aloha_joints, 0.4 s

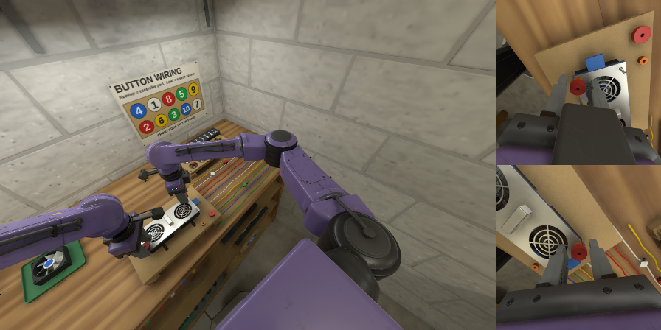R joints 86 28 91 88 -58 -109 -154, 534 -82 99, 0 0 -100, 93 -37 0, 36. L joints 131 19 42 112 -41 -61 149, 439 86 97, 0 0 -100, 93 -36 0, 36. Torso joints 773. Base. Camera 112 -50 630, 53 -44 -72, -63 -77 0
[2.289, 0.337, 0.741, 1.947, -0.714, -1.071, 2.605, 0.38, 1.507, 0.487, 1.595, 1.528, -1.017, -1.899, -2.686, 0.38, 0.773, 0.000, 0.000, 0.000]

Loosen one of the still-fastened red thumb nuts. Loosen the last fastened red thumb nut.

[2.166, 0.444, 0.877, 1.944, -0.820, -1.221, 2.023, 0.38, 1.582, 0.488, 1.499, 1.528, -0.987, -1.818, -2.026, 0.38, 0.773, 0.000, 0.000, 0.000]
